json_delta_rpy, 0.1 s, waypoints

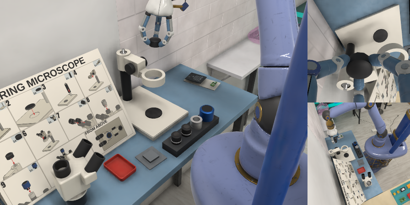R 550 40 247, 1 19 -98, -81 58 10, 33, tips 0 -24 146, 22 13 146, -21 12 146. Base. Camera -267 510 678, 70 -40 -59, -50 -86 -2

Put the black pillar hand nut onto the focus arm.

{"arm": {"position": {"x": 12.0, "y": 23.7, "z": 12.0}, "rotation": {"roll": 0.3, "pitch": -0.3, "yaw": -0.6}, "grip": 0.12, "thumb": {"thumb_x": 0.0, "thumb_y": 11.1, "thumb_z": -5.0}, "index": {"index_x": -15.0, "index_y": -9.1, "index_z": -7.0}, "middle": {"middle_x": 13.0, "middle_y": -7.1, "middle_z": -6.0}}, "base": {"forward": 0.3, "left": -0.2, "turn_left": 0.0}}
